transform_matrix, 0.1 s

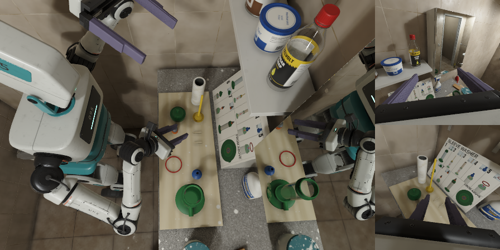R 475 -11 195, 55 55 -63, 76 -64 10, 50. L 421 28 669, 85 -42 -32, -38 -90 19, 128. Base. Camera 497 -325 1048, 1 38 -93, 100 6 3
right matrix: 0.351 0.760 0.547 0.475 0.537 -0.642 0.548 -0.011 0.767 0.102 -0.633 0.195; gripper: 0.050
left matrix: 0.369 -0.383 0.847 0.421 0.036 -0.905 -0.424 0.028 0.929 0.188 -0.320 0.669; gripper: 0.128
base: 0.000 0.000 0.000

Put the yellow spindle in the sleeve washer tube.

right matrix: 0.427 0.698 0.575 0.492 0.495 -0.712 0.497 0.035 0.757 0.073 -0.650 0.218
left matrix: 0.369 -0.384 0.846 0.421 0.036 -0.904 -0.426 0.028 0.929 0.188 -0.320 0.668
